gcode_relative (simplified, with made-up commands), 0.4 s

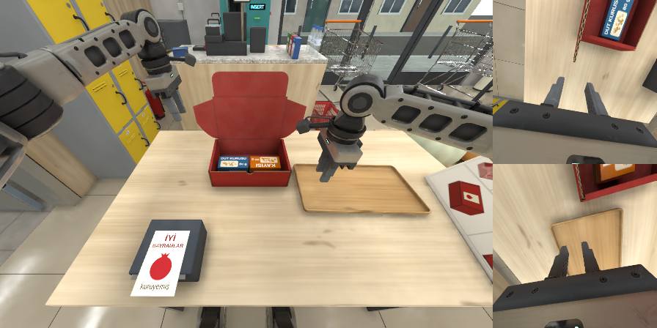R 417 -207 107, 1 0 -100, 100 -2 1, 26. L 602 210 185, 0 -13 -99, -100 1 0, 40. Base. Head 0 45. Camera 121 0 438, 71 0 -71, 0 -100 0

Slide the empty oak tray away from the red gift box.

T1 G91 G1 X-54.6 Y-33.8 Z-27.1
